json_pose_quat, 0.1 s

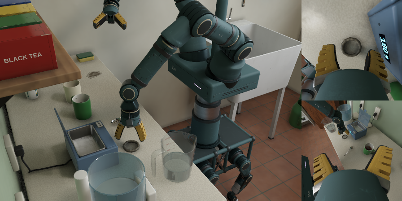R 511 -141 1219, 40 77 -49, 90 -43 5, 87. L 604 249 916, 10 14 -99, 81 -58 0, 67. Camera 964 1108 1687, -39 -74 -54, -88 47 -1
{"right": {"position": [0.511, -0.141, 1.219], "rotation": [0.250, -0.724, -0.470, -0.439], "gripper": 0.087}, "left": {"position": [0.604, 0.249, 0.916], "rotation": [0.038, -0.887, -0.455, -0.074], "gripper": 0.067}}

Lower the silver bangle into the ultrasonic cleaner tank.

{"left": {"position": [0.603, 0.249, 0.911], "rotation": [0.038, -0.885, -0.459, -0.071], "gripper": 0.066}}
